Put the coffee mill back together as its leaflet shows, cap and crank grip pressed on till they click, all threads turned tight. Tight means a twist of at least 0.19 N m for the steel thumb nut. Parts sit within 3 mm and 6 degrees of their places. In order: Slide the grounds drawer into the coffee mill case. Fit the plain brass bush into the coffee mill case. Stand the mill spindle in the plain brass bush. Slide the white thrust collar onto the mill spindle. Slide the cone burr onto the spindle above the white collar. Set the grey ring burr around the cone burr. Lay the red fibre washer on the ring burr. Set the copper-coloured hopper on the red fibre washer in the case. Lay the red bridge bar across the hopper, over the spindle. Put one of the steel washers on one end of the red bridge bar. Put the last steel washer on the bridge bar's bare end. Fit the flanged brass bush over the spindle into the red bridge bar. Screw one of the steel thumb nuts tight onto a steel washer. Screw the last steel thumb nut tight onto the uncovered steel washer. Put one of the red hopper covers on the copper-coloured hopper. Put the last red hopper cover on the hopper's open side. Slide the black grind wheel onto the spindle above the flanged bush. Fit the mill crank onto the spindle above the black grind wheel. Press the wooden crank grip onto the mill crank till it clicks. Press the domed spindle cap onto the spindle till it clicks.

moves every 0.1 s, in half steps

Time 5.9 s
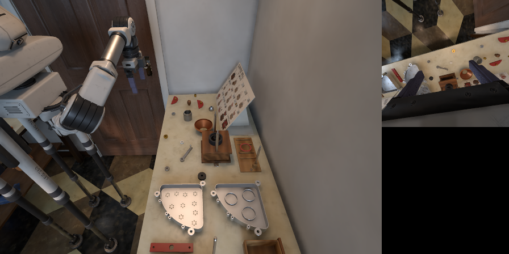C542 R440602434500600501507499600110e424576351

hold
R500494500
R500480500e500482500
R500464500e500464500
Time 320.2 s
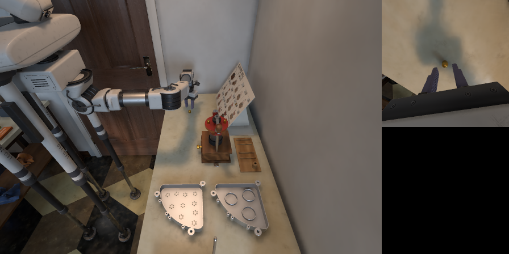C542 R491687506500600499585499448034e474612420

R497522499503500501500
R497534499
R497538499
R500534500
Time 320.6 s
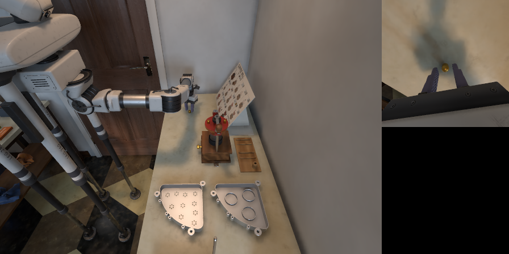C542 R491695506500600501585500448034e474615420

R500526500
R500514500
hold
hold
R500500500500500500466
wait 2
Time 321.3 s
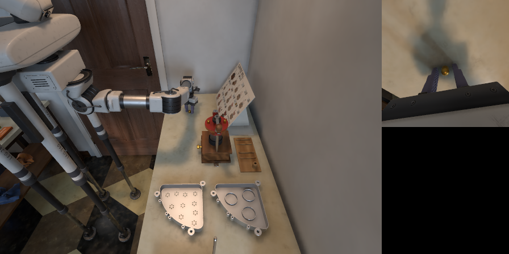C542 R491697506500600500585500448034e473617420

hold
hold
hold
hold
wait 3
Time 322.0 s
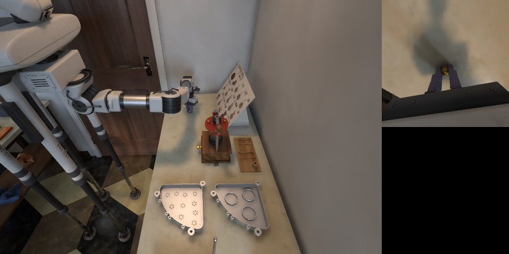C542 R491697506500600500585500448017e473617420

R500484500
R503464497
R509442478500504500500
R516430453500508500500
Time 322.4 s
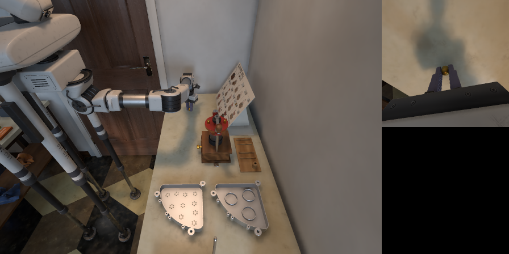C542 R491690504500600501585500447017e474613418

R525426435500510500500
R527430425499512503500
R530432422499514503500
R532434420500514500500
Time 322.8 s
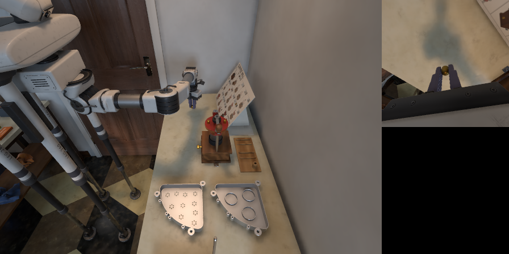C542 R497675489500600501580501440017e472604403

R530434420500512500500
R529434418498512501500
R532434420498514501500
R530432420500514500500
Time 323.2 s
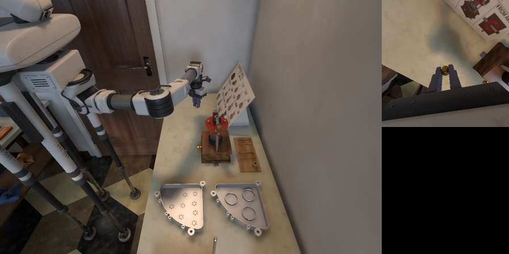C542 R503660471500600500573500432017e468596388

R530432420500514500500
R530434420500514500500
R530434420500512500500
R530434420498512501500e472474459
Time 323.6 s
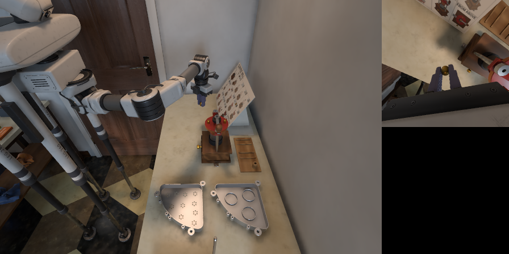C542 R510646454500600501566501425017e461589377

R532434420498514501500e474478465
R532434420500514500500
R531438418500514500500
R532446415498514501500
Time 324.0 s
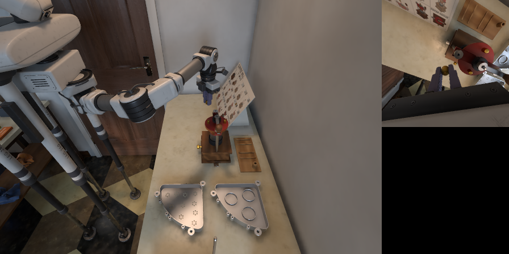C542 R516631436500600501558501419017e455584370

R534468410498514501500
R533488413500514500500
R525502431500512500500
R515508456499508498500
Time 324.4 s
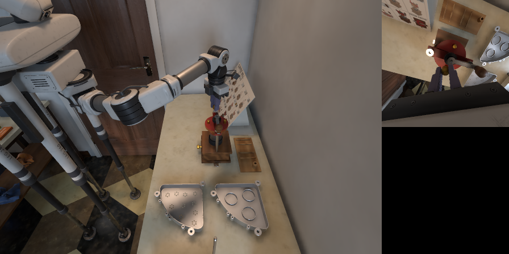C542 R523627418500600501549501413017e451583365

R507508480
hold
hold
hold
R501502502
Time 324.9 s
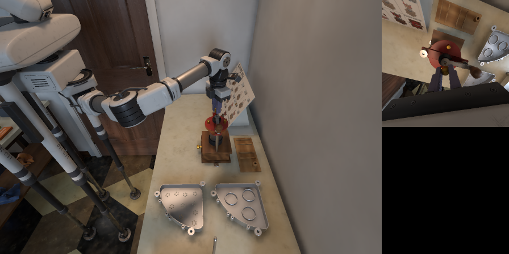C542 R524628415501600500548500412017e450583364

R503506503
R505510502
R505510502
R503510503
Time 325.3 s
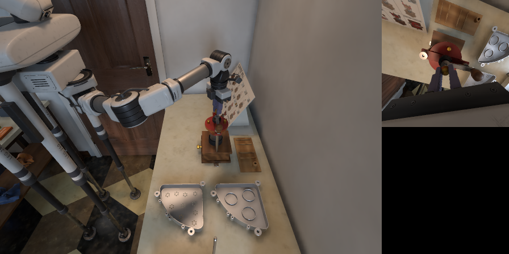C542 R525630416501600500548500412017e451584364

R503510501
R503512501
R503512501
R500512500
